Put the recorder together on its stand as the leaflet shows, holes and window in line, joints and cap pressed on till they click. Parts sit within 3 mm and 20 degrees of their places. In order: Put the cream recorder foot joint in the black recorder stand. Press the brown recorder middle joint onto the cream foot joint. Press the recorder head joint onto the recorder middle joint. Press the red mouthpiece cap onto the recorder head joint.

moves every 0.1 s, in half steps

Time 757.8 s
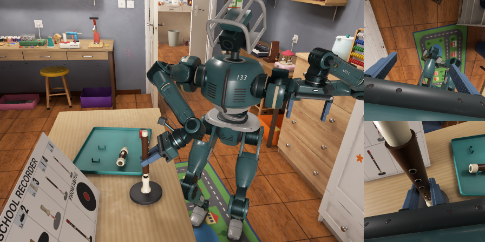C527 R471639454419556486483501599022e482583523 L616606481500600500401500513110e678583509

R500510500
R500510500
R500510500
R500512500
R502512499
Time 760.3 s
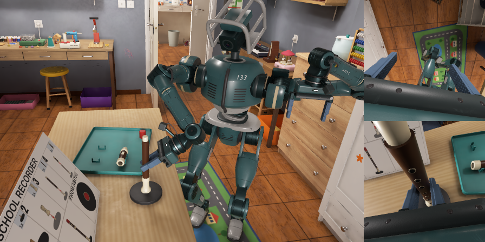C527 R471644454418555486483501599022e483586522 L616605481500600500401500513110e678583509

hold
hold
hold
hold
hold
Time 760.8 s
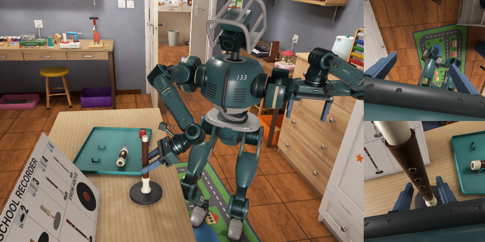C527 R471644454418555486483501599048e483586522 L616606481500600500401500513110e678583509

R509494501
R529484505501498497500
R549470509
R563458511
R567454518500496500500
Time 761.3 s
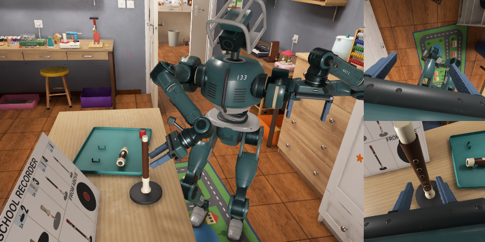C527 R481638456419556485482501598048e486582522 L616606481500600500401500513110e678583509

R560456528501486497500
R523476539502472493500
R470510548504458488500
R434534556508446485500
R422544564509440484500
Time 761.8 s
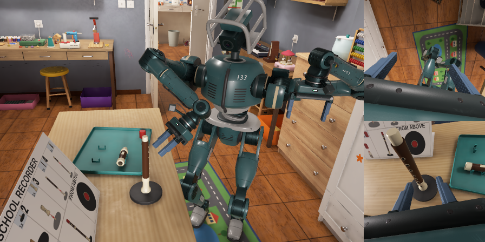C527 R481636467432563463452500588048e469571535 L616606481500600500401500513110e678583509

R422546568510436486500
R420548571513436487500
R423546572515438489500
R425544573516438491500
R430542570515442493500e449544656
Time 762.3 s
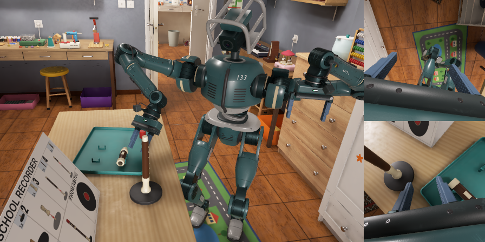C527 R460648486470574440411499545048e437579576 L616606481500600500401500513110e678583509

R438538561513450494500e474540625
R446530552511456496500
R453526547512460498500e493544580
R460522539510466499500e497544560
R472518528506474500500e499534542
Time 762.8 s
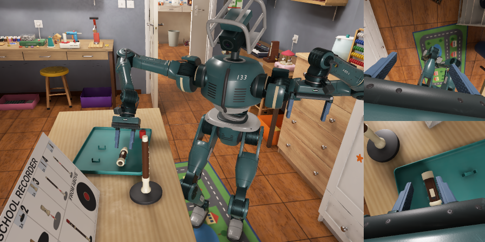C527 R445656500497581442400501505048e433590603 L616606481500600500401500513110e678583509

R485508513e500518519
R495502504
hold
hold
R503518501
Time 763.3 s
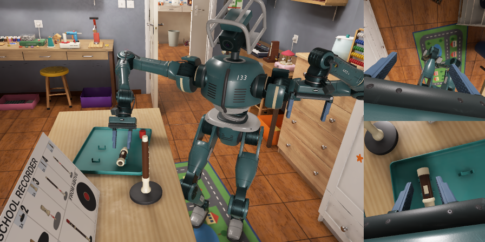C527 R443658502500582442400500500048e433593605 L616605481500600500401500513110e678583509

R503534501e497514497
R503542501e497520491
R501544502e497518491
R501540502e497516492
R501532502e498514494
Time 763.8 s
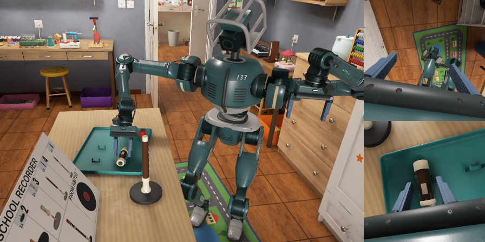C527 R444669503500582443400500500048e432597603 L616606481500600500401500513110e678583509

R500518500e499508496
Re500506500
hold
hold
R500500500500500500460
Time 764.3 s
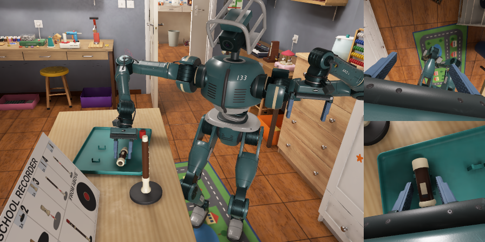C527 R444671503500582443400500500048e432598603 L616605481500600500401500513110e678583509

R500500500500500500460
R500500500500500500460
R500500500500500500465
hold
hold
R500496500
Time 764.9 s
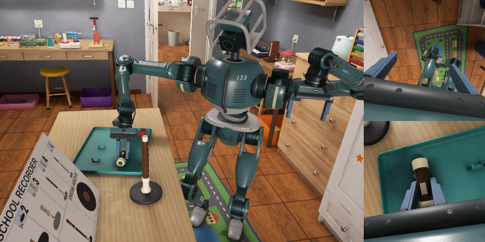C527 R444671502500582443400500500026e432598603 L616606481500600500401500513110e678583509

R500478500
R501454497502502499500
R503432495504514501500e500500506
R504422492510528499500e499492490
R503434489516544497500
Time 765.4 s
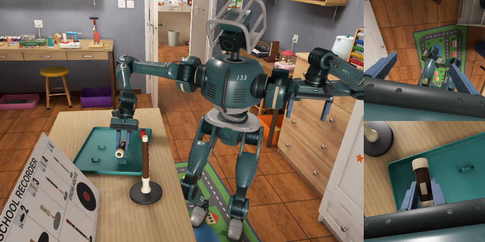C527 R444657502494584446401500511026e432597604 L616605481500600500401500513110e678583509

R505452484520556496500
R509468484521562493500
R510470486518562492500
R512470485518562490500
R514472485517562488500
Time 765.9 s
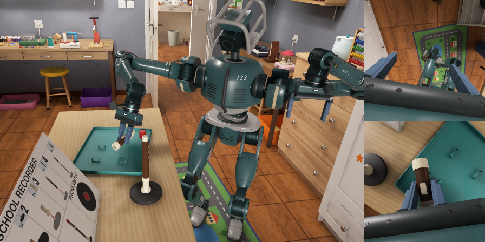C527 R447647498477593471422500563026e434587584 L616606481500600500401500513110e678583509

R514472485514560485500
R516472486513560483500e520470445
R518472485511562482500e521472449
R518472484508562480500
R518470484506560479500
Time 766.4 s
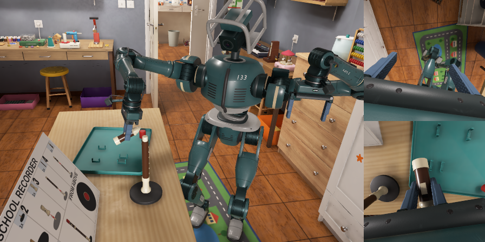C527 R451639494485599495471500596026e439580568 L616606481500600500401500513110e678583509

R519470481504560480500
R520470478499560479500
R520472478497562480500
R518470479496562480500
R520470477493560479500e506488498
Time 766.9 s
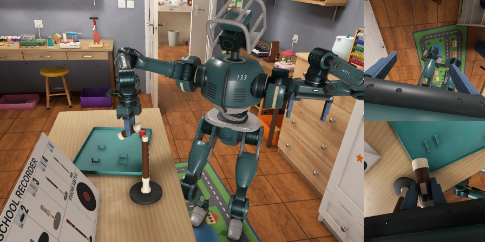C527 R457630488504600499529500596026e442579563 L616606481500600500401500513110e678583509

R519470475489560480500
R516468473488562483500
R515468474486562484500
R515468474484562484500
R514468472483560487500
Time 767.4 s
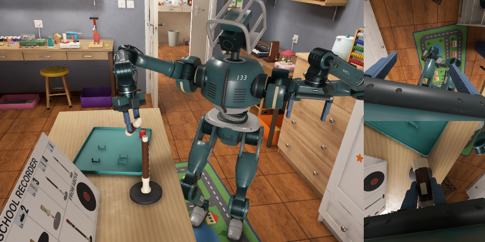C527 R462622481516597480577500563026e441577565 L616606481500600500401500513110e678583509

R513468470482560489500
R511468471480562492500e502478518
R510468473479562494500
R510468473478562497500
R508468472478562497500
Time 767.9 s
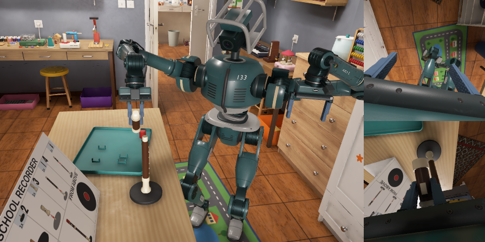C527 R465613473504590456600501510026e442571569 L616606481500600500401500513110e678583509

R506466473478562499500
R504466475478562503500
R505466477479562507500e539450478
R506466479480562509500e551448468
R504466480482562510500e558452459
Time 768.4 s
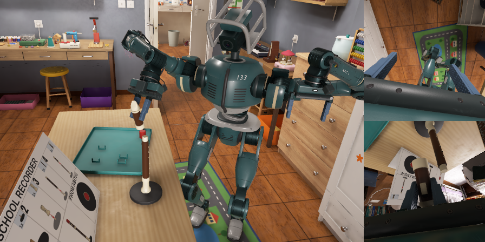C527 R466603467471578445588500453026e451559565 L616606481500600500401500513110e678583509

R503466482483562512500
R503464484484562516500
R503466484485562518500
R506466485487562519500
R508472485491560518500
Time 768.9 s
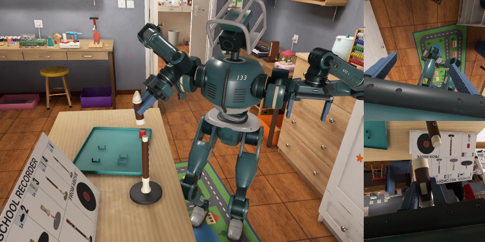C527 R467594462432564464546500411026e472551549 L616605481500600500401500513110e678583509

R516492478492548515500
R521516470496534512500
R521530470498518507500
R517532475
R509522489
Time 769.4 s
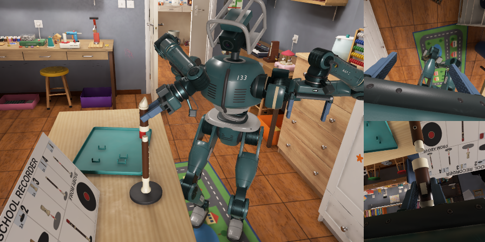C527 R472598455420557483520499402026e488558533 L616606481500600500401500513110e678583509

R503512497500500500500
hold
hold
R500500500
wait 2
R500504500500504500500
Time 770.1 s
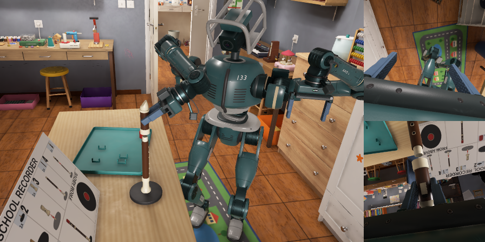C527 R473599455419557483520499402026e489559533 L616606481500600500401500513110e678583509

R502508499501506502500
R502510499501504502500
R500510500500502500500
R500512500
R500512500
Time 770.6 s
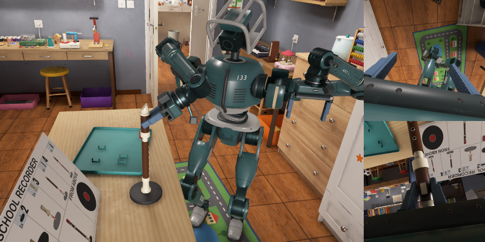C527 R473602455419557486517499401026e490561531 L616606481500600500401500513110e678583509

R500510500
R500510500
R500512500
R500514500
R500516500
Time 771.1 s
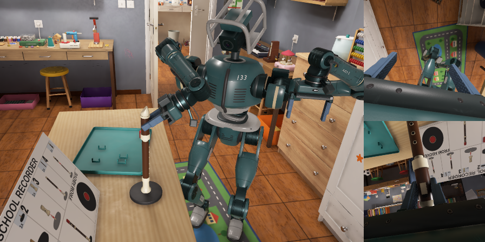C527 R473605455419556486517499401026e489561531 L616605481500600500401500513110e678583509

R500518500
R500516500
R500520500
R500524500
R500528500
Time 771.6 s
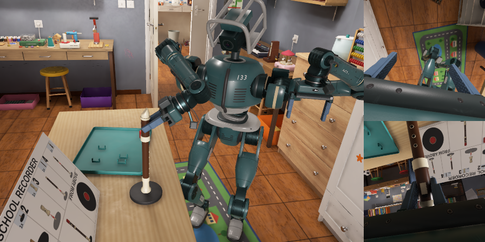C527 R473606455418555485517498401026e489562530 L616606481500600500401500513110e678583509

R499528498
R499530498
R499534498
R499504496502500499500
R499502496503500497500
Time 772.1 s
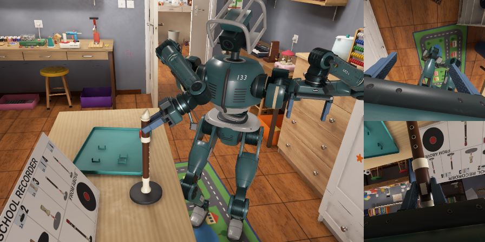C527 R473606454418555486516499401026e490563530 L616606481500600500401500513110e678583509

R497504499
hold
hold
hold
R500500500500500500500
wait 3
R500500500500500500526
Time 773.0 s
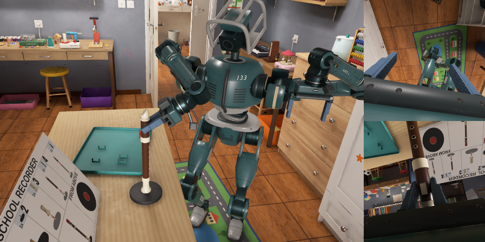C527 R473607455418555486516499401027e489562530 L616605481500600500401500513110e678583509

hold
hold
hold
hold
hold
R502500499
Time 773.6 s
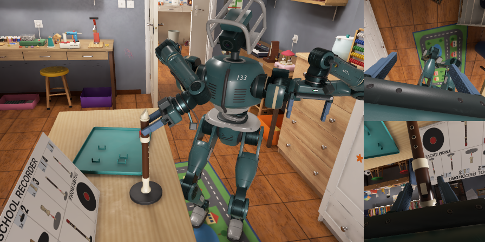C527 R473606454418555486516499401052e489562530 L616606481500600500401500513110e678583509

R516492503501500497500
R535480509503500495500
R547478528503500489500
R547488552504502480500
R520518578504506467500
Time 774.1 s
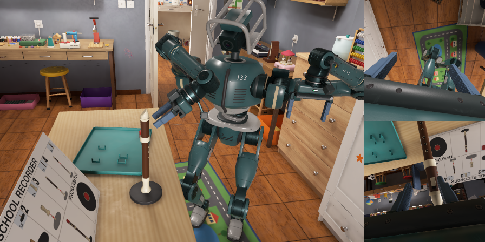C527 R483603463425565488516499401052e489558533 L616606481500600500401500513110e678583509

R490550596506510456500
R474566604506510449500
R472568606506510449500
R474566606506510449500
R476566605504510448500e393538597
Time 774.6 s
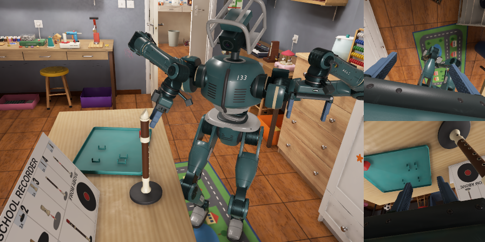C527 R476621491461592496507499400052e459560552 L616606481500600500401500513110e678583509

R476566605504510448500
R476564605504510448500
R476564605502510449500
R477562602502510449500
R477558602502510449500
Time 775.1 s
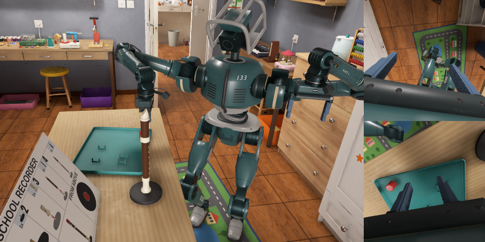C527 R469638519509600499498500400052e436579585 L616606481500600500401500513110e678583509

R477556602500510449500
R477556601499510452500
R476554599497508453500
R479550594497508453500
R480546585498508456500
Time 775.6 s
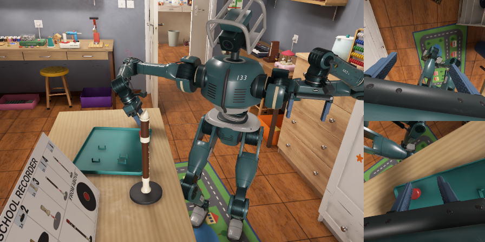C527 R463653546552585494490500401052e437605622 L616605481500600500401500513110e678583509

R482536567497506467500
R489524548497504478500
R494512525501502489500
hold
hold
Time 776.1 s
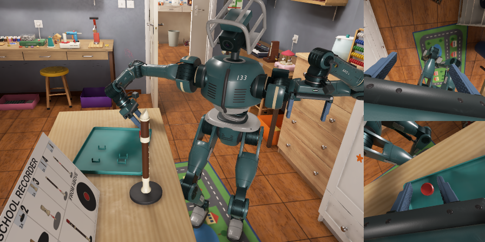C527 R460657555564577492487500401052e443612632 L616606481500600500401500513110e678583509

R500500500500500500500
hold
R500502500
R500516500
R500534500
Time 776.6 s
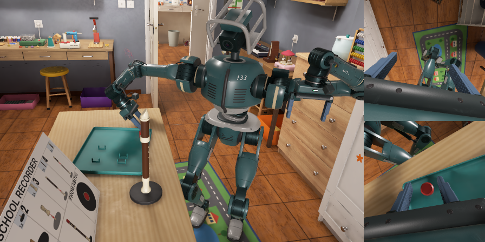C527 R460660555564576492487500401052e443612632 L616606481500600500401500513110e678583509

R500544500
R500546500e493484492
R500542500e493482492
R500534500e492486490
R500520500e496492495
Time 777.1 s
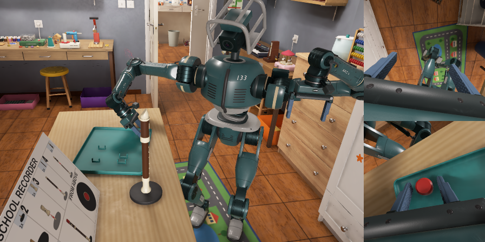C527 R460671555564576492487500401052e441608630 L616606481500600500401500513110e678583509

Re499498498
hold
R500500500
R500502500500500500460
R500500500500500500460
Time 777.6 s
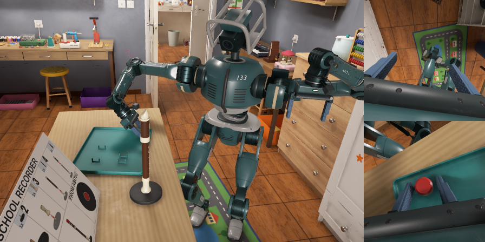C527 R460671555564577492487500401045e441608630 L616606481500600500401500513110e678583509

R500500500500500500460
R500500500500500500460
hold
hold
R500498500
R500480500
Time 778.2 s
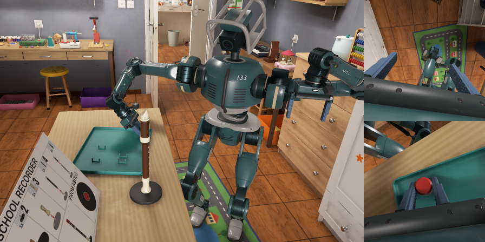C527 R460670555564576492487500401032e441608630 L616606481500600500401500513110e678583509

R501458497
R503436491500502500500
R503418478500504500500
R506412454500510500500
R511414431500514500500
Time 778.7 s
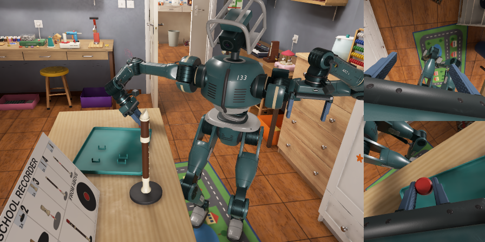C527 R462650548563577488481500402032e440607629 L616606481500600500401500513110e678583509

R513418418501518497500
R513420411499520498500
R514420409498520501500
R514420409500520500500
R514422409499520498500e487452429
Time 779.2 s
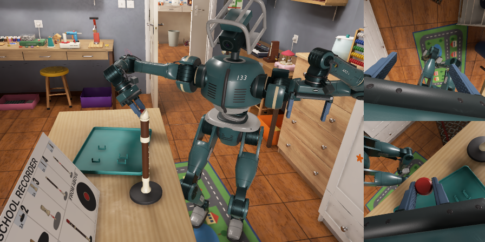C527 R466628523560576477464501407032e434599612 L616606481500600500401500513110e678583509

R513422407497520499500e491448429
R514420409498522501500
R514422411500520500500
R512420410498520501500
R512420410498520501500
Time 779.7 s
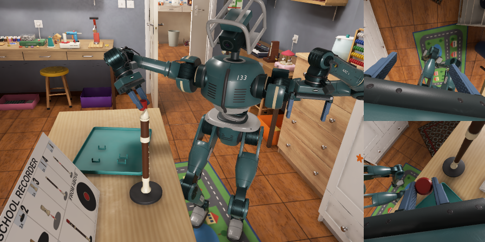C527 R469605498555576466447500415032e433585591 L616606481500600500401500513110e678583509

R514420409498520501500
R514420409500522500500
R512422410500522500500
R512422410498520501500
R512426410498520501500
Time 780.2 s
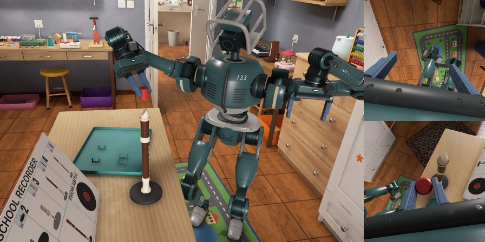C527 R473583473547576456431501427032e443571569 L616606481500600500401500513110e678583509

R511434412498520501500
R509470421498514501500
R509508434498508501500
R504528450
R503528465
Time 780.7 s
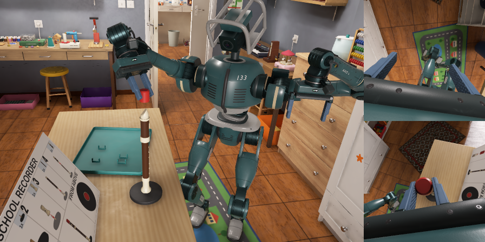C527 R476580455543576452425500434032e454567552 L616606481500600500401500513110e678583509

R503522482
R500514494
hold
hold
hold
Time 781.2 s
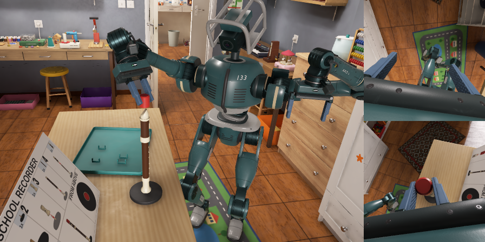C527 R476583453543576451425500434032e455568550 L616606481500600500401500513110e678583509

R498502501e503492501
R498506501
R500508500503500501500
R500510500
R500512500500500500500
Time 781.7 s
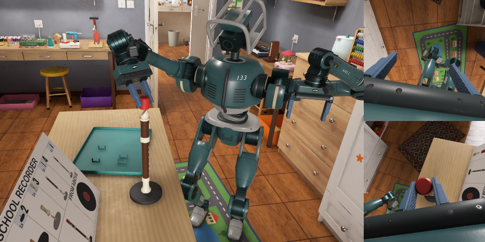C527 R476585453543577452425500434032e455567550 L616606481500600500401500513110e678583509

R500512500
R500512500
R500512500
R498512501
R500510500
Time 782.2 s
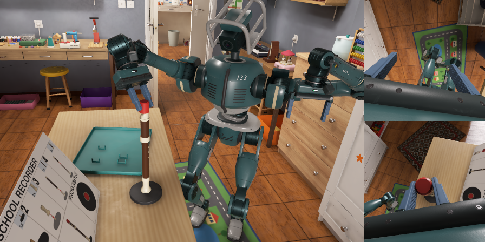C527 R476588453543577452425500434032e453569551 L616606481500600500401500513110e678583509

R500510500
R500510500
R500512500
R501512502
R501510502
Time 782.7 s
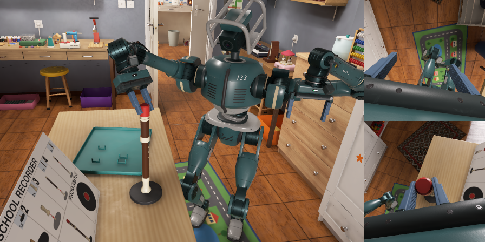C527 R476591454543577452425500434032e452570552 L616606481500600500401500513110e678583509

R500510500
R500512500
R500512500
R500512500
R500518500
